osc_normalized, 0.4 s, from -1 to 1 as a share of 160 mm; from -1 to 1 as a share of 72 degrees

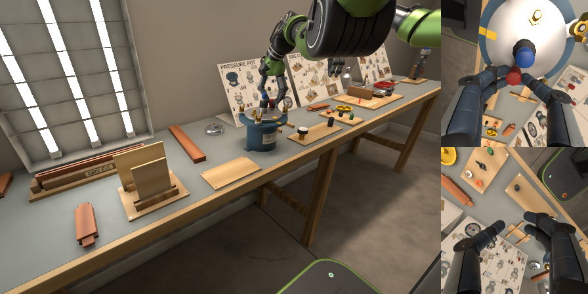R 463 -334 242, 0 0 -100, -74 67 0, 30, tips 0 -24 145, 12 23 147, -12 23 146. L 501 -44 176, -10 -2 -100, 97 23 -10, 17, tips 0 18 145, 12 -16 146, -12 -17 147. Base. Camera -44 535 428, 73 -46 -50, -55 -83 -4

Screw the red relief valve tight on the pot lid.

[0.000, 0.002, 0.001, 0.000, 0.000, 0.000, 0.52, 0.000, 0.000, 0.000, 0.000, 0.000, 0.000, 0.000, 0.000, 0.000, 0.005, -0.007, 0.001, 0.000, -0.004, -0.326, 0.95, 0.000, 0.046, 0.016, 0.000, -0.038, 0.010, 0.000, -0.043, 0.011, 0.000, 0.000, 0.000]
